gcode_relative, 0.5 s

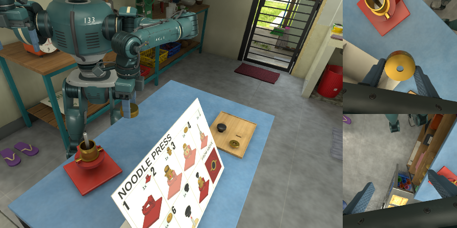R 327 -133 349, 0 0 -100, 0 100 0, 110. L 500 253 232, 0 0 -100, -99 16 0, 59. Base. Camera 1084 329 662, -79 8 -61, 5 100 7

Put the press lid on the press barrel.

T2 G91 G1 X50.4 Y-98.0 Z-4.3 A0.0 B-0.2 C12.1 S49.3
